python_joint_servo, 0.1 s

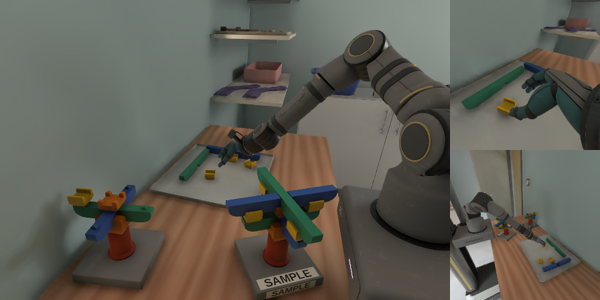R joints 72 60 41 104 21 -31 2, 524 -305 78, 64 15 -76, 24 -97 0, 47, tips 13 10 105, 17 69 105, 3 69 105. Torso joints 548. Base. Camera 298 477 492, 24 -88 -42, -96 -27 2
arm.servo_j([1.254, 1.049, 0.708, 1.823, 0.370, -0.548, 0.028])
arm.gripper.move(0.047)
arm.move_thumb(0.013, 0.010, 0.105)
arm.move_index(0.017, 0.069, 0.105)
arm.move_middle(0.003, 0.069, 0.105)
torso.move(0.548)
base.move(0.000, 0.000, 0.000)

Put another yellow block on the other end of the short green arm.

arm.servo_j([1.237, 1.071, 0.702, 1.800, 0.371, -0.554, 0.025])
